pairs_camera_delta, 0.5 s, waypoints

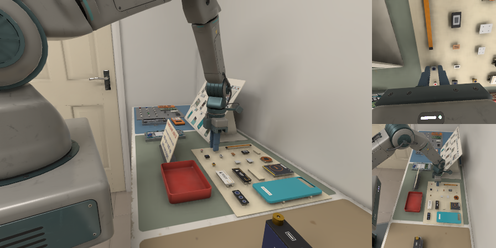R 109 86 754, -1 96 29, 26 29 -92, 20. Base. Camera 323, 1 -96 -29

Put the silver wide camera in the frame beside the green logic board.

position x=-1 y=-7 z=-1 grip=-10 | base forward=+0 left=+0 turn_left=+0.0
